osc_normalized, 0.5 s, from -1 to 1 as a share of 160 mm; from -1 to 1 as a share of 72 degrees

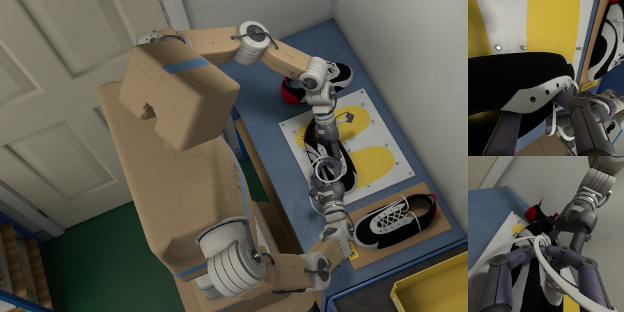R 380 43 71, 26 96 -4, 70 -16 70, 0, tips 0 -8 131, 0 5 132. L 410 38 40, -6 -57 -82, 9 -82 56, 0, tips 0 5 145, 0 -7 147. Base. Camera 51 -580 1660, 5 43 -90, 92 -37 -12

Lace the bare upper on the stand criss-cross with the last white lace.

[-0.013, 0.000, 0.019, 0.000, 0.000, 0.000, 1.00, 0.000, 0.000, 0.000, 0.000, 0.000, 0.000, 0.000, 0.000, 0.000, 0.000, 0.000, 0.000, 1.00, 0.000, 0.037, 0.010, 0.000, -0.018, 0.013, 0.000, 0.000, 0.000]
